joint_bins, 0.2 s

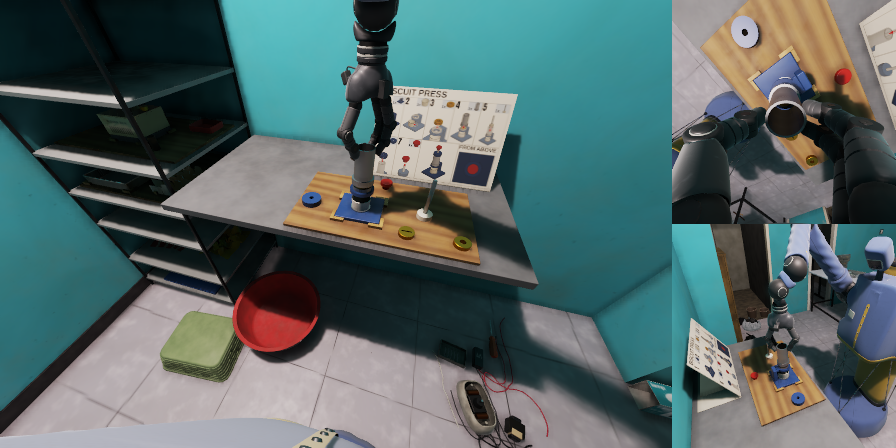R joints 142 -1 -122 95 -53 49 -140, 682 171 209, -1 -1 -100, 84 -54 0, 41, tips 0 -32 176, 15 32 178, -15 32 178. Torso joints 470. Base. Camera 133 30 472, 68 27 -68, 37 -93 0

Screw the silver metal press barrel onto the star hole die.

126 129 129 130 129 124 130 43 128 128 128 128 128 128 128 128 128 128 128 128 128
